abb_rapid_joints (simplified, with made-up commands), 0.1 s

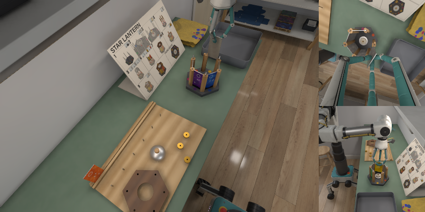R joints 80 82 -71 79 -93 100 -84, 453 -571 220, -5 1 -100, -16 -99 -1, 0, tips 0 -6 198, 4 3 199, -4 3 198. Torso joints 371. Base. Camera 312 67 706, 33 -41 -85, -86 -51 -8
MoveAbsJ [79.9,82.1,-70.9,79.0,-92.8,99.9,-84.2], v10, fine, tool0;
g_MoveTo 0.0;
Set_thumb [0.0,-5.8,197.5];
Set_index [3.6,3.0,198.6];
Set_middle [-3.6,3.0,198.4];
Set_torso [370.6];
Set_base [0.0,0.0,0.0];

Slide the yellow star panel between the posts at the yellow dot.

MoveAbsJ [78.7,83.4,-71.4,82.0,-93.5,97.3,-82.6], v150, fine, tool0;
g_MoveTo 41.8;
Set_thumb [0.0,18.1,186.6];
Set_index [-28.3,-16.1,179.4];
Set_middle [27.6,-16.2,179.8];
